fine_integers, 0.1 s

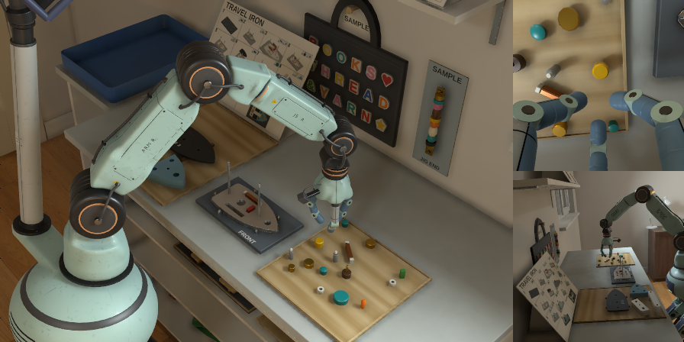R 436 -259 80, -1 0 -100, 60 80 0, 27, tips 0 -22 147, 19 11 147, -19 11 146. Base. Camera -560 -1107 1261, 52 58 -62, 75 -66 0
43569,-25935,8038,-9941,-29691,-2,2732,0,-2170,14676,1880,1055,14655,-1891,1067,14626,0,0,0

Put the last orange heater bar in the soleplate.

44347,-29299,6738,-5592,-30890,75,2759,0,-2191,14685,1895,1053,14651,-1820,1046,14585,-6,-2,0
